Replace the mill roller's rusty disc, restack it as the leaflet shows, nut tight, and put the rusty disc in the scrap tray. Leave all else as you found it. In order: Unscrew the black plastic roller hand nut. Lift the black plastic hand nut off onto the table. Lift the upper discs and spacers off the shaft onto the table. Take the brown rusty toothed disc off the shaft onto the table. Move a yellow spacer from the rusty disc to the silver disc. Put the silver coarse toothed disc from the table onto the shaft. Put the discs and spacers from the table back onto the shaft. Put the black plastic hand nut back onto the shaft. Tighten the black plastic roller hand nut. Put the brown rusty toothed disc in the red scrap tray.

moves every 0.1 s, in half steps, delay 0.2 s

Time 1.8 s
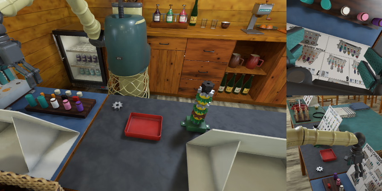C537 R388567368500600499598500482112e401487486

hold
R500494500
R500482500e500482500
R500464500e500464500
R502450502e500456500
R502450502e500458502
R500454500e500458500
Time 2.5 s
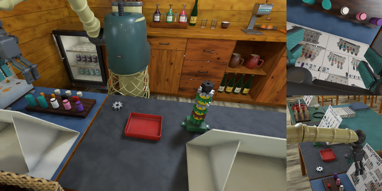C537 R388560368500600499598500482112e401481486

R500458500e500458500
R500462500e500458500
R500474500e500464498
hold
hold
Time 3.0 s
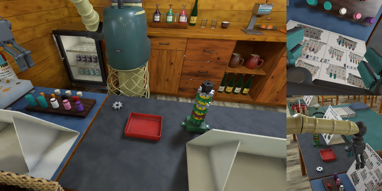C537 R388549368500600499598500482112e401470486

hold
hold
hold
B500500501
B500500507
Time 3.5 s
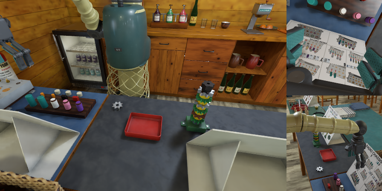C537 R388549368500600499598500482112e401469486

B500500517
B500500527
R506500499 B500500537
B500500546
R504500499 B500500554
